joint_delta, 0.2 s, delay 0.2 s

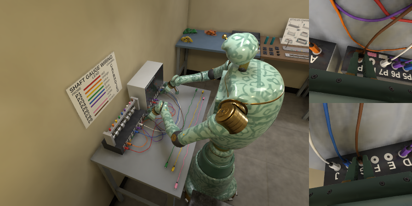R joints 32 37 -43 87 38 -62 56, 576 -284 43, 65 1 -76, 0 100 1, 13. L joints 43 8 -60 75 27 -82 83, 570 43 45, 64 1 -77, -1 100 1, 13. Torso joints 424. Base. Camera 121 799 1014, 32 -65 -68, -92 -40 -5

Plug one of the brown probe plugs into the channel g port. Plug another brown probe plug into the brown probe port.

R513490499477500512487487 L511494500475498523488487 B500500500
